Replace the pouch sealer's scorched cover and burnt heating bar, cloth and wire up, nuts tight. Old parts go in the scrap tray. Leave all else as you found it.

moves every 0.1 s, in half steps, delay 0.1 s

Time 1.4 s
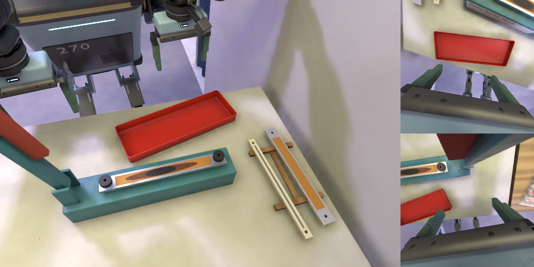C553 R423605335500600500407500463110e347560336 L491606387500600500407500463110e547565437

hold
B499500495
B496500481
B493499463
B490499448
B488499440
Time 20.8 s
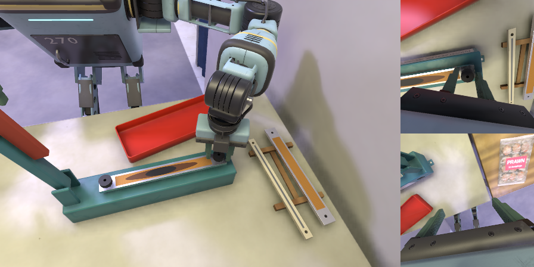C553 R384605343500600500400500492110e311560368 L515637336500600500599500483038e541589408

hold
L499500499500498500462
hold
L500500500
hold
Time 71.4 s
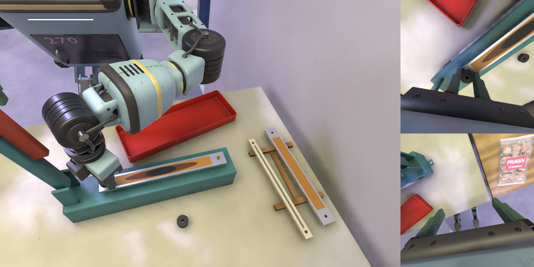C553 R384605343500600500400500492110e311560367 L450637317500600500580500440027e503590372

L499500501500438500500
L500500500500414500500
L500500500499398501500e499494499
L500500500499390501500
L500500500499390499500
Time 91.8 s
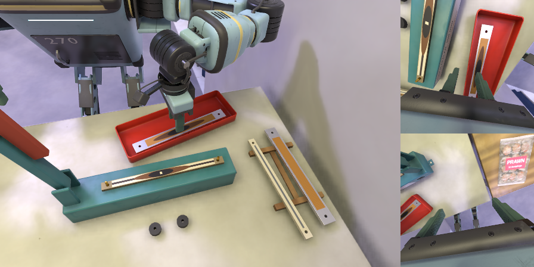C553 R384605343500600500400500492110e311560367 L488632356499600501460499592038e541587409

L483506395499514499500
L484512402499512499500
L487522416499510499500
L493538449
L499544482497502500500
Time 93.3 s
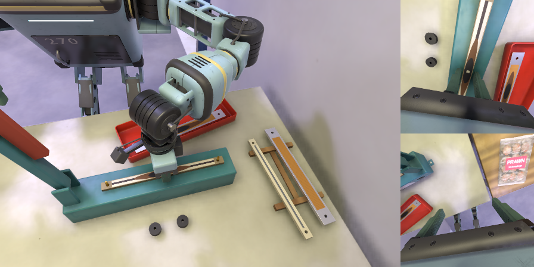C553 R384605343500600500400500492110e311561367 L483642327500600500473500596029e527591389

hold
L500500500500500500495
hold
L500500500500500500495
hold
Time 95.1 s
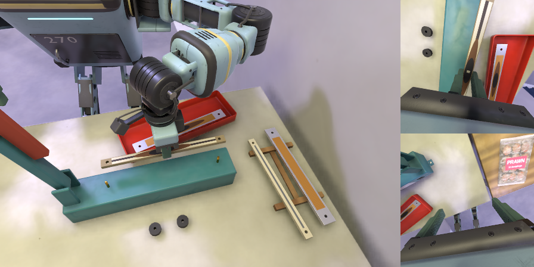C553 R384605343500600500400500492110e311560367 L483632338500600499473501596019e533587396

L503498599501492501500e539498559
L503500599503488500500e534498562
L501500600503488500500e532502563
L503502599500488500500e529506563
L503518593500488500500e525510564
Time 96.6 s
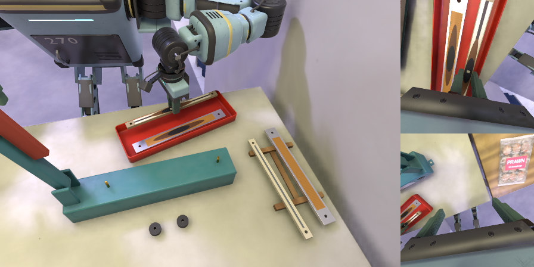C553 R384605343500600500400500492110e311560367 L484646384500600500451500587019e548593426

L500536500
L500546500
L500542500
L501530501
L500518500
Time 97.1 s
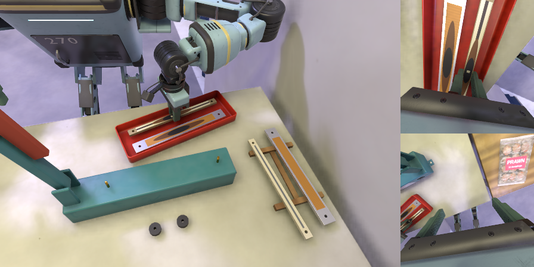C553 R384605343500600500400500492110e311560367 L485656383500600500451500587019e548596426

L500512500
L500506500
L500502500
hold
hold
L500500500499500501510
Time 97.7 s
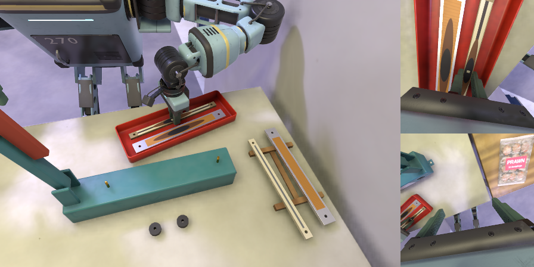C553 R384605343500600500400500492110e311560367 L485659383501600500451500587019e548597425

L500500500499500501507
hold
hold
hold
hold
L500490500
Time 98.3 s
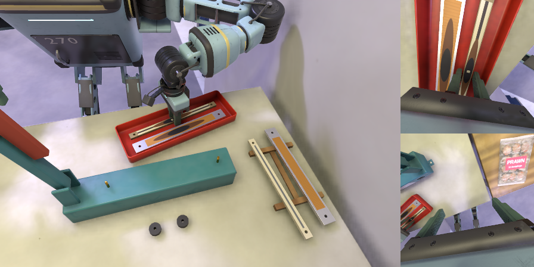C553 R384605343500600500400500492110e311560367 L485659383500600500451500587026e548597426

L500476500
L500454500
L500432497e499474499
L504418496501492499500e501466499
L510414490501480499500
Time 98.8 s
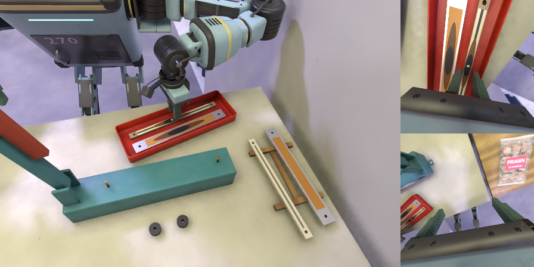C553 R384604343500600500400500492110e311560367 L485649383500600500451500587026e548594426

L529424475500472500500
L549442462500466500503
L565468449500464500500
L572488445500464500500
L575498443500464500500
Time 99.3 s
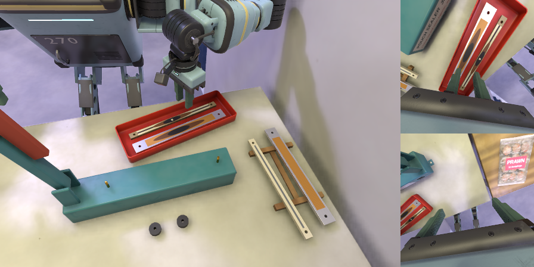C553 R384605343500600500400500492110e311560367 L495632376500600500429500571029e549589428

L575502443501464499500
L574502441500464497500
L575502440499464499504
L575502440499464499500
L575502443499464499504e495494474
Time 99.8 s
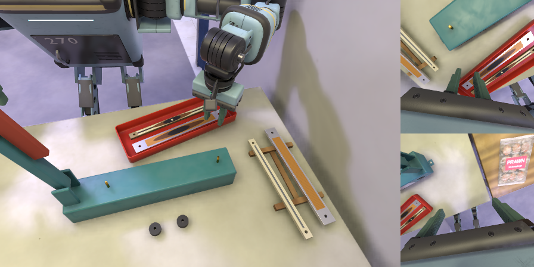C553 R384605343500600500400500492110e311560367 L515631360499600501410499543030e548590427

L572500443499464499500e492492471
L574500441499464499500e491494464
L574502441500464497500e487494460
L574500441499464496500
L574500441497464497500
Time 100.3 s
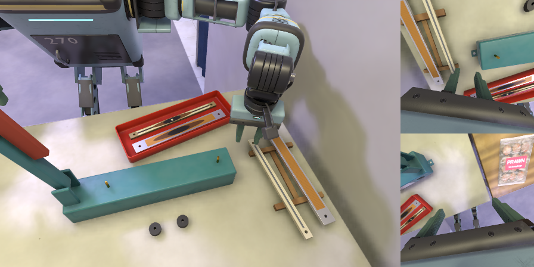C553 R384605343500600500400500492110e311560367 L536631344499600501400499509034e546589418

L572502443499464499503
L568506447499464499500
L558510453500466497500
L536516471500472497500
L515520486499478499500
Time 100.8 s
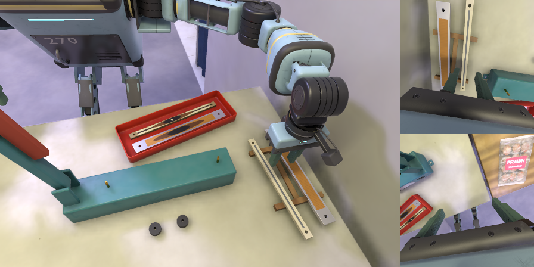C553 R384605343500600500400500492110e311560367 L554632330499600501403499475037e538588403

L504514496499486499500
hold
L499500499
hold
hold
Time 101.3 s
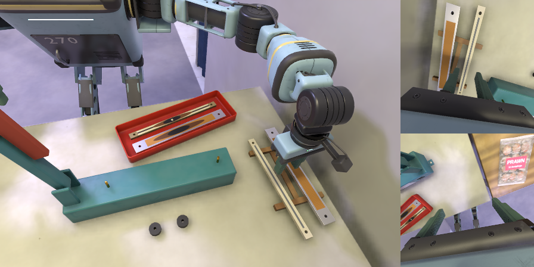C553 R384605343500600500400500492110e311560367 L556635328500600500406500465037e537589401

L500508500
L500520500
L499540501
L499556501
L499562501e503518503
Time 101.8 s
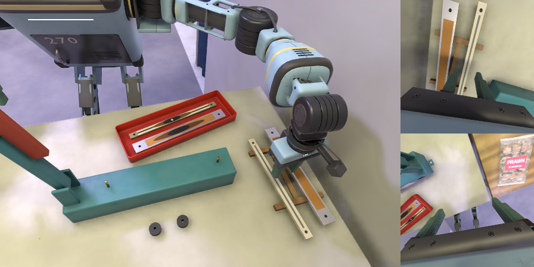C553 R384605343500600500400500492110e311560367 L556641328500600500406500465037e537591402

L499560501e503516503
L499550501
L500536500
L500524500
L500520500
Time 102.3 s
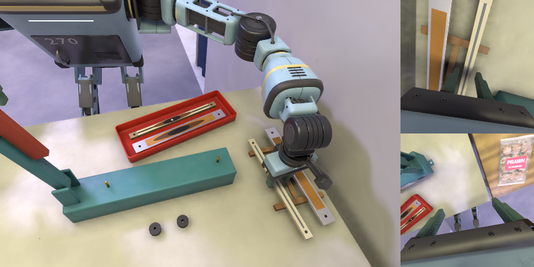C553 R384604343500600500400500492110e311561367 L556655328500600500406500465037e538596402

L500510500
hold
hold
L500500500500500500495
hold
hold
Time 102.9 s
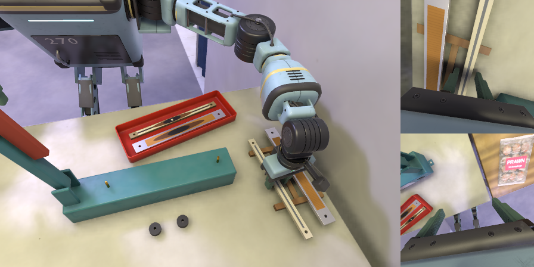C553 R384605343500600500400500492110e311561367 L556657328500600500406500465036e538597402

L500500500500502500495
hold
L500500500500500500495
hold
L500500500500500500495
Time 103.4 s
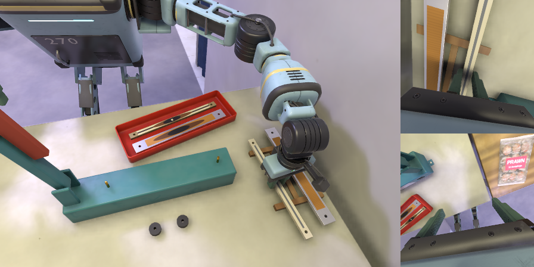C553 R384605343500600500400500492110e311561367 L556657328500600500406500466022e538597402

hold
L500500500500500500495
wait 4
L500488500500500500505
L500476500
L500462500
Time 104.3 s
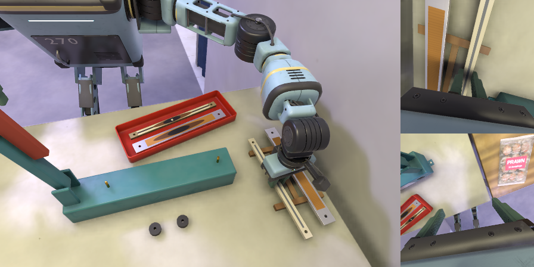C553 R384605343500600500400500492110e311561367 L556655328500600500406500465019e538597402

L500452500
L500446500
L499446499
L496448498500508500500
L490448498500518500500
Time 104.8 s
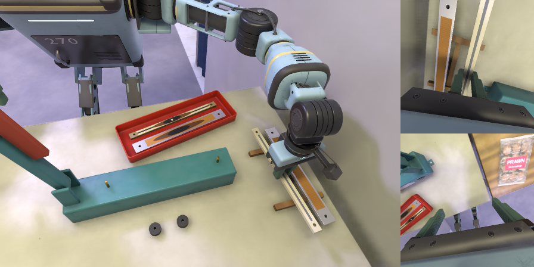C553 R384605343500600500400500492110e311561367 L556642328500600500406500466019e538592402

L477454499500526500500e500478500
L466462499500532500500e501480501
L458472499500536500500e503486506
L450484500501536501500
L446488499501534501500
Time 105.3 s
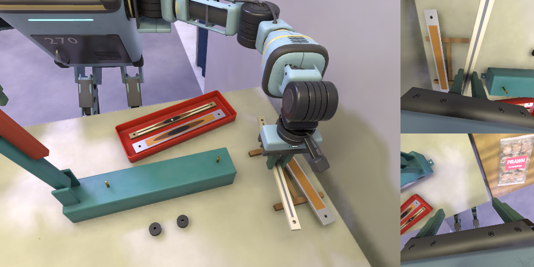C553 R384605343500600500400500492110e311561367 L547632328500600500400500494019e538587403

L446494499500534500500
L446498499500536500500
L448500500501536501500
L446500499501536501500
L446500499500534500500
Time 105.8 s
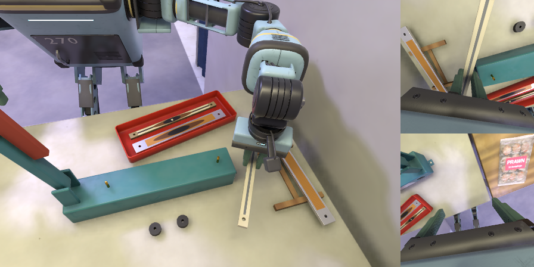C553 R384605343500600500400500492110e311560367 L533631328500600500404500528019e538587403

L446500499500534500500e496492493
L446500499501534501500
L446498499501534501500
L448500500500536500500
L448500500499536501500
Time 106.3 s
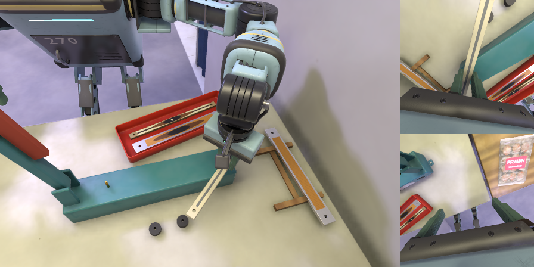C553 R384605343500600500400500492110e311560367 L518631327500600500418500558019e536587401

L446500499500534503500
L446498499501534501500
L446498499500536500500
L446500499500536500500
L446500499500534500500e485494481
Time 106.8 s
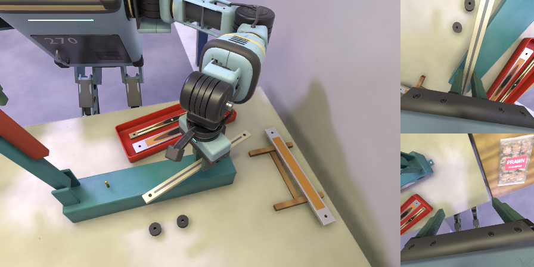C553 R384605343500600500400500492110e311560367 L503631327500600500442500582019e534587397

L446500499500534500500e485492484
L448498500500534500500
L446500499500530500500
L449504499501522501500
L458508499501512501500
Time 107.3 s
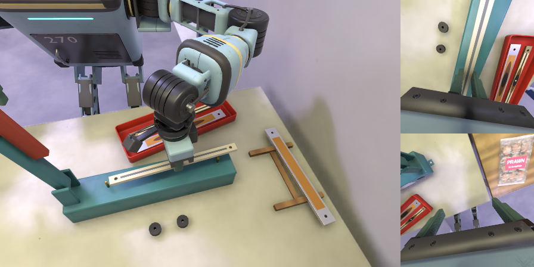C553 R384605343500600500400500492110e311560367 L489631327500600500470500595019e529586392

L470512501
L483516500
L492516500
L497510500
hold
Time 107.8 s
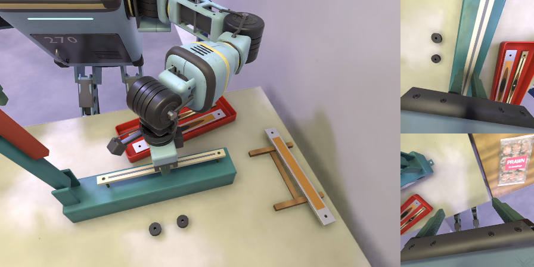C553 R384605343500600500400500492110e311560367 L483635326500600501472499596019e526588388

hold
L501504501
L501506501
L501508501
L500508500
L500508500
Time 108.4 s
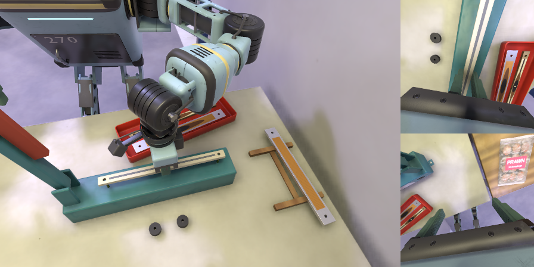C553 R384605343500600500400500492110e311560367 L483636327500600501472499596019e527589389

L500508500
L501508501
L501506501
L500506500
hold
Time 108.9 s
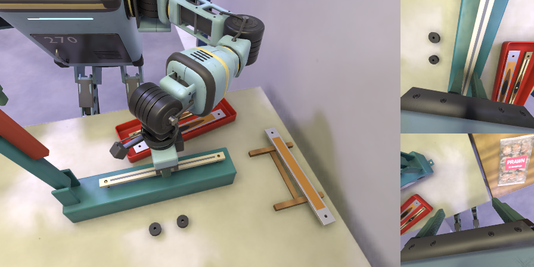C553 R384605343500600500400500492110e311560367 L483638327500600500472500596019e527590389

L497502500499502501500
L497502500
L501502501500500500500
L503502500501498499500
L503502500501500499500
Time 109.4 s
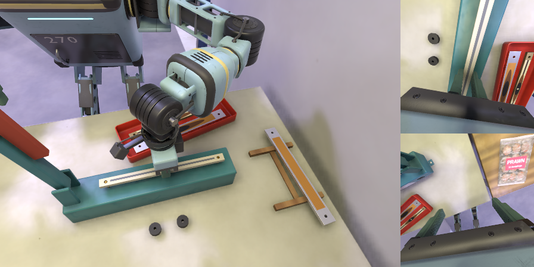C553 R384605343500600500400500492110e311560367 L483639327499600500473500596019e527590389

L500504500500502500500
hold
L500502500
Le501492501
hold
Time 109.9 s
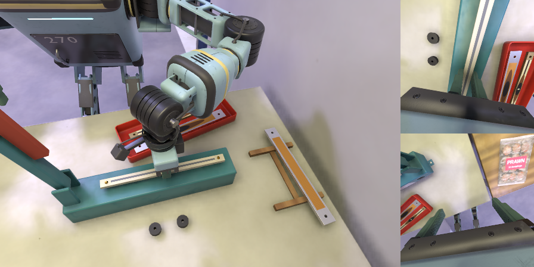C553 R384605343500600500400500492110e311560367 L483640327499600500473500596019e527591389

hold
hold
L500506500
L499512501
L500512500
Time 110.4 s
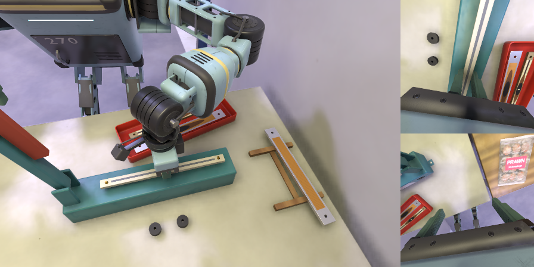C553 R384604343500600500400500492110e311560367 L483640326499600500473500596019e527590389

L500510500
L500508500
hold
L499500501500500500500
hold
L500502500500500500510
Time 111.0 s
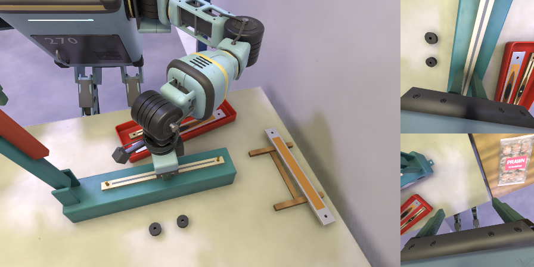C553 R384605343500600500400500492110e311560367 L483643326500600500473500596019e527591389

hold
hold
hold
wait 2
L500490500
L501478501
